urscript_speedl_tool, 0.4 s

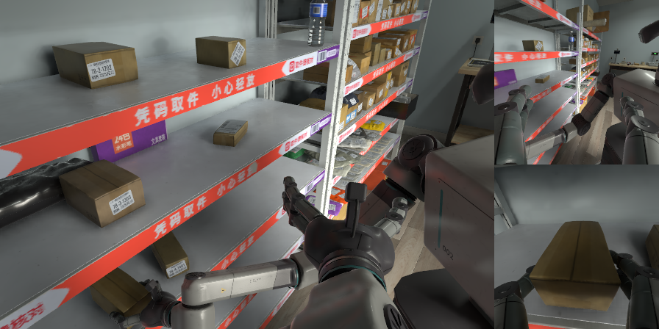R -308 718 605, -83 30 47, 50 0 87, 80, tips 0 -48 145, 12 50 147, -12 48 147. L 129 255 385, 21 7 98, 98 3 -21, 126, tips 0 75 145, 12 -74 147, -12 -74 147. Camera 774, 0 46 89, 100 1 0

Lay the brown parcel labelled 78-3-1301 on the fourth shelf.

speedl(in_tool([-0.021, 0.001, 0.008, 0.00, 0.01, 0.00]), a=5) # right
rq_move(123) # right
set_thumb([0.000, 0.000, 0.000]) # right
set_index([0.000, 0.000, 0.000]) # right
set_middle([0.000, 0.000, 0.000]) # right
speedl(in_tool([0.000, 0.000, 0.000, 0.00, 0.00, 0.00]), a=5) # left
rq_move(0) # left
set_thumb([0.000, 0.000, 0.000]) # left
set_index([0.000, 0.000, 0.000]) # left
set_middle([0.000, 0.000, 0.000]) # left
